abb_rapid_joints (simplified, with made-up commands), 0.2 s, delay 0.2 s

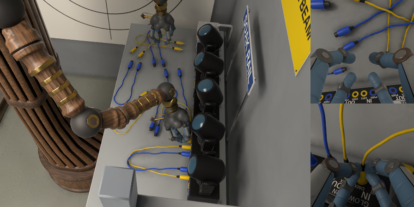R joints 44 47 -107 83 17 -77 12, 707 -242 77, 37 -33 -87, 67 74 0, 9, tips 0 -14 176, 16 3 176, 8 15 175, -13 -7 174. L joints 87 39 -105 109 37 -91 -29, 544 352 158, 9 -2 -100, -58 82 -7, 43, tips 0 32 179, 31 0 178, 0 -31 178, -31 0 179. Torso joints 656. Base. Camera 632 -954 1391, -5 57 -82, 99 12 2
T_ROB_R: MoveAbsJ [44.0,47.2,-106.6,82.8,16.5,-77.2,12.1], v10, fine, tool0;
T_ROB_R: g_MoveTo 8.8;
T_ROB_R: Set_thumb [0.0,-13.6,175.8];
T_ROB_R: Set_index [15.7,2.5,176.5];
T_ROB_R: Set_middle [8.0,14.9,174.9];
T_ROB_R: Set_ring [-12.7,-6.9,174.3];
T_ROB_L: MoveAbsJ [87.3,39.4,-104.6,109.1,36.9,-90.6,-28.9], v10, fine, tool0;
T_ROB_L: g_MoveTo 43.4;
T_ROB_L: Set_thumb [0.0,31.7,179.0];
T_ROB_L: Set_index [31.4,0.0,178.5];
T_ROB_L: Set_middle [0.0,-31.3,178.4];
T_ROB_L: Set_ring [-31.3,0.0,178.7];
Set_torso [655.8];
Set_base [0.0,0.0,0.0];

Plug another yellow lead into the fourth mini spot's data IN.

T_ROB_R: MoveAbsJ [42.6,47.6,-105.4,80.9,16.2,-75.7,11.9], v50, fine, tool0;
T_ROB_R: g_MoveTo 0.0;
T_ROB_R: Set_thumb [0.0,13.4,155.9];
T_ROB_R: Set_index [-25.4,0.4,142.6];
T_ROB_R: Set_middle [-0.1,-21.4,144.6];
T_ROB_R: Set_ring [21.3,-0.5,144.9];
T_ROB_L: MoveAbsJ [86.8,39.4,-104.2,108.6,37.0,-90.6,-29.0], v10, fine, tool0;
T_ROB_L: g_MoveTo 43.2;
T_ROB_L: Set_thumb [0.0,31.8,179.0];
T_ROB_L: Set_index [31.7,0.0,178.6];
T_ROB_L: Set_middle [0.0,-31.7,178.6];
T_ROB_L: Set_ring [-32.0,0.0,178.5];
Set_base [-0.3,0.0,0.0];
